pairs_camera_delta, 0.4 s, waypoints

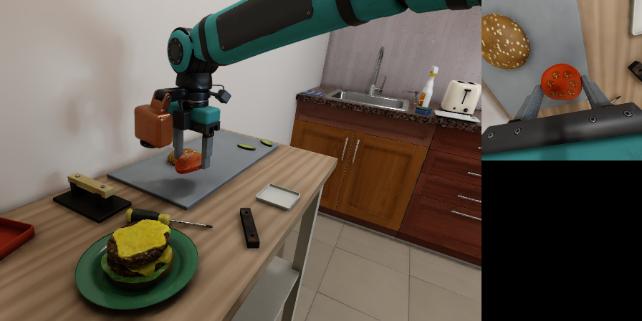R -109 -5 653, -9 92 39, 85 27 -46, 67. Camera 331, 9 -92 -39

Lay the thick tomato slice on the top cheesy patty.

position x=-8 y=+16 z=-91 rotation rx=-0.1 ry=+0.0 rz=-0.1 grip=-1
